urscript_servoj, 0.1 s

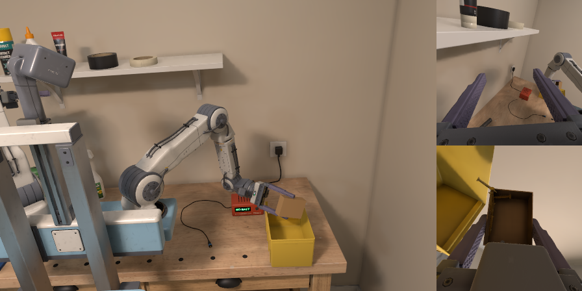R joints 45 62 110 82 -82 -118, 407 -651 198, -59 -80 -12, 21 -30 93, 70. L joints 46 5 110 77 107 77, 622 214 604, 43 -90 -7, -87 -43 25, 80. Torso joints 868. Camera -597 -457 894, 91 3 -41, 1 -100 -7
servoj([0.7881, 1.0827, 1.9143, 1.4392, -1.4259, -2.0670]) # right
rq_move(33) # right
servoj([0.8051, 0.0892, 1.9180, 1.3460, 1.8666, 1.3369]) # left
rq_move(0) # left
set_torso([0.868])

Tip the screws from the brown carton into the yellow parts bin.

servoj([0.7770, 1.1468, 1.8972, 1.3855, -1.5268, -2.1796]) # right
rq_move(37) # right
